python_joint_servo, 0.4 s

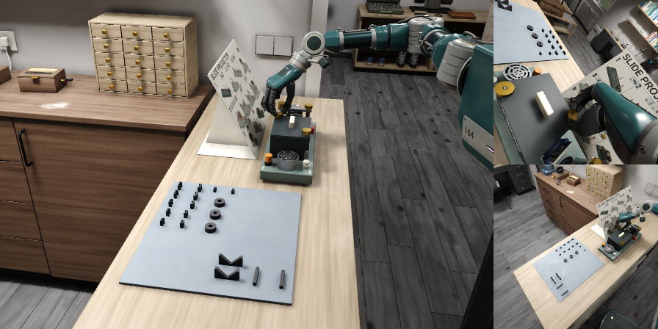R joints 98 105 -105 95 107 -49 -33, 406 -531 141, 2 1 -100, 96 27 2, 20, tips 15 30 125, 24 65 126, 6 65 126, -10 40 66, -21 39 59. Torso joints 772. Base. Camera 673 781 695, -11 -87 -49, -99 12 2
arm.servo_j([1.714, 1.827, -1.837, 1.659, 1.869, -0.857, -0.581])
arm.gripper.move(0.020)
arm.move_thumb(0.015, 0.030, 0.125)
arm.move_index(0.024, 0.065, 0.126)
arm.move_middle(0.006, 0.065, 0.126)
arm.move_ring(-0.010, 0.040, 0.066)
arm.move_little(-0.021, 0.039, 0.059)
torso.move(0.772)
base.move(0.000, 0.000, 0.000)

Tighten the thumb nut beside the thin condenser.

arm.servo_j([1.714, 1.827, -1.838, 1.658, 1.870, -0.857, -0.582])
arm.gripper.move(0.007)
arm.move_thumb(0.015, 0.039, 0.122)
arm.move_index(0.023, 0.058, 0.124)
arm.move_middle(0.006, 0.060, 0.124)
arm.move_ring(-0.010, 0.040, 0.064)
arm.move_little(-0.021, 0.040, 0.058)
